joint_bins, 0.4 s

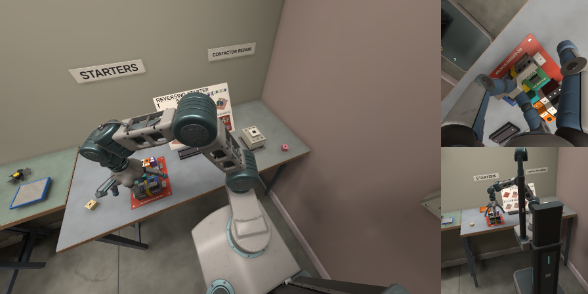R joints 14 -82 21 94 4 65 66, 384 329 122, 3 -1 -100, 100 -2 3, 6, tips 0 -12 156, 97 0 156, 0 13 157, -98 0 155. Torso joints 589. Base. Camera 10 133 696, 58 -25 -78, -40 -92 0

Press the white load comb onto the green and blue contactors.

129 126 134 134 127 115 129 0 128 128 128 128 128 128 128 128 128 128 128 128 128 128 128 128
